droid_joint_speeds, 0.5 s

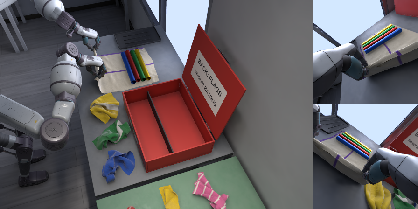R joints 93 42 -71 124 37 -91 73, 669 -64 125, 1 0 -100, 100 1 1, 0, tips 21 54 151, 30 69 154, 6 67 152. L joints 110 58 -91 123 44 -71 73, 689 197 110, 1 1 -100, -100 0 -1, 0, tips 22 -53 150, 29 -72 154, 6 -67 151. Torso joints 405. Base. Camera 635 -1239 1254, 20 59 -78, 95 -32 0

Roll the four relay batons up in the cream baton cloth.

[-0.17, 0.05, -0.10, 0.13, -0.20, 0.02, 0.12, 1.00, 0.000, 0.000, 0.000, 0.000, 0.000, 0.000, 0.000, 0.000, 0.000, -0.11, 0.05, -0.10, 0.12, -0.21, 0.03, 0.15, 1.00, 0.000, 0.000, 0.000, 0.000, 0.000, 0.000, 0.000, 0.000, 0.000, 0.000, 0.000, 0.000, 0.000]
